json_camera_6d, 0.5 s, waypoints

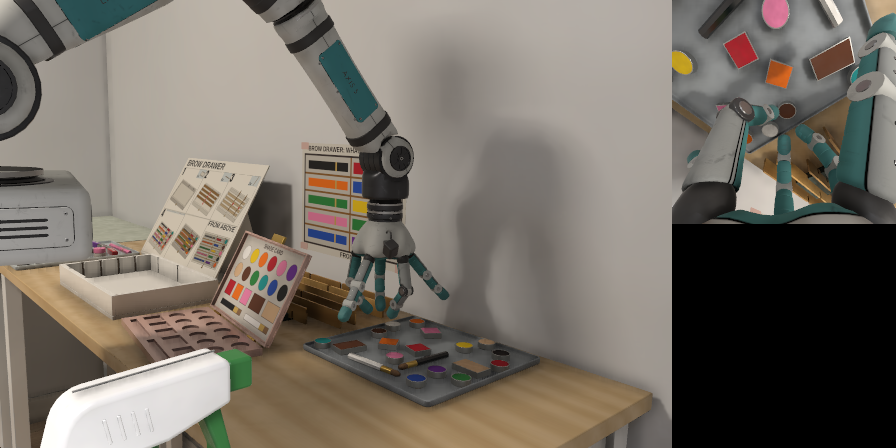R 78 140 1036, -2 99 15, -61 -13 78, 31, tips 0 -24 147, 111 -36 131, 14 19 147, -14 19 147, -111 -36 131. Base. Camera 347, 2 -99 -15
{"arm": {"position": [0.078, 0.140, 1.036], "rotation": [-0.793, 0.076, -0.604, -0.609, -0.125, 0.784], "gripper": 0.031, "thumb": [0.000, -0.024, 0.147], "index": [0.111, -0.036, 0.131], "middle": [0.014, 0.019, 0.147], "ring": [-0.014, 0.019, 0.147], "little": [-0.111, -0.036, 0.131]}, "base": [0.000, 0.000, 0.000]}

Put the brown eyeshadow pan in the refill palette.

{"arm": {"position": [0.077, 0.153, 1.037], "rotation": [-0.793, 0.075, -0.604, -0.609, -0.125, 0.784], "gripper": 0.031, "thumb": [0.000, -0.024, 0.146], "index": [0.113, -0.036, 0.129], "middle": [0.014, 0.019, 0.146], "ring": [-0.014, 0.019, 0.146], "little": [-0.113, -0.036, 0.129]}, "base": [0.000, 0.000, 0.000]}
